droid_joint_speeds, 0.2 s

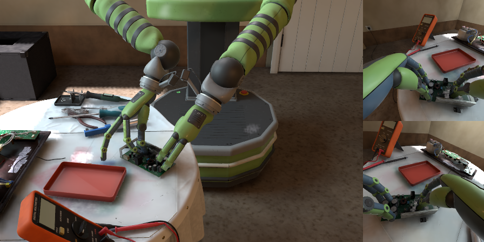R joints 27 85 49 79 -132 73 135, 787 -189 20, 25 16 -95, 48 -88 -2, 46, tips 22 44 145, 25 58 144, 5 150 136. L joints 1 101 50 31 -58 27 17, 841 -126 37, -11 -49 -87, -98 22 0, 27, tips 14 -19 146, 24 -58 144, 6 -65 142. Torso joints 376. Camera 1600 -34 604, -85 -6 -52, -6 100 -2

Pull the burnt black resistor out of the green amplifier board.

[0.00, 0.00, 0.00, 0.00, 0.00, 0.00, 0.00, 0.60, -0.009, -0.022, 0.011, -0.013, -0.037, -0.015, 0.000, 0.000, 0.000, 0.00, 0.00, 0.00, 0.00, 0.00, 0.00, 0.00, 0.89, 0.000, 0.000, 0.000, 0.000, 0.000, 0.000, 0.000, 0.000, 0.000, 0.000]
